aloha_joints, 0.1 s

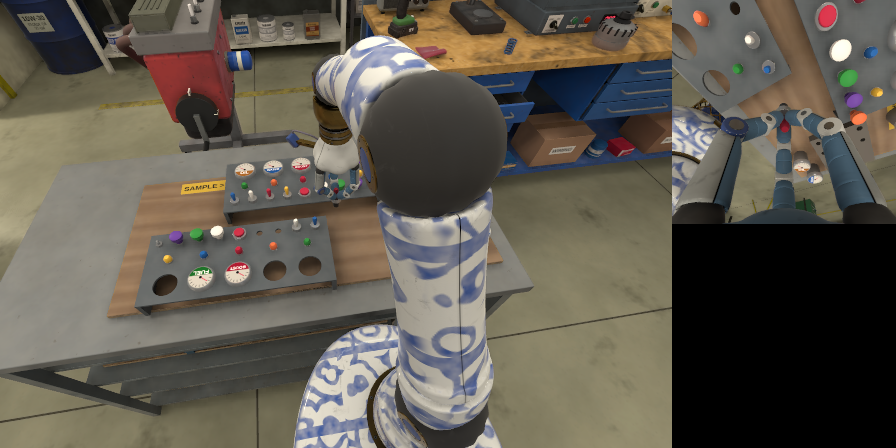R joints -31 16 -25 102 8 63 62, 479 72 1034, -1 0 -100, 51 -86 0, 3, tips 0 -9 146, 9 5 146, -8 4 146. Torso joints 526. Base. Camera 14 141 1542, 60 -9 -80, -14 -99 0
[-0.543, 0.287, -0.445, 1.784, 0.134, 1.107, 1.084, 0.02, 0.000, -0.009, 0.146, 0.009, 0.005, 0.146, -0.008, 0.004, 0.146, 0.526, 0.000, 0.000, 0.000]

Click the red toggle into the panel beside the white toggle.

[-0.622, 0.320, -0.403, 1.741, 0.143, 1.114, 1.203, 0.12, 0.000, 0.010, 0.133, -0.017, -0.010, 0.126, 0.017, -0.010, 0.126, 0.526, 0.000, 0.000, 0.000]
